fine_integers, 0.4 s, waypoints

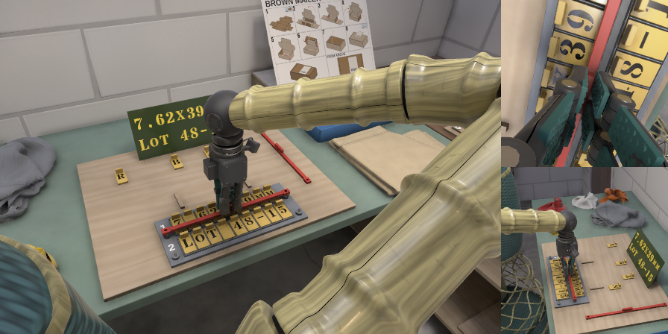R 576 -135 60, 0 0 -100, -78 -62 0, 7. Base. Camera -9 -295 632, 78 15 -61, 21 -98 2
57641,-13472,6016,28254,-13663,42,724,0,0,0

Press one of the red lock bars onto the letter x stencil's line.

57600,-13276,5416,28206,-13747,105,1,10,1,4
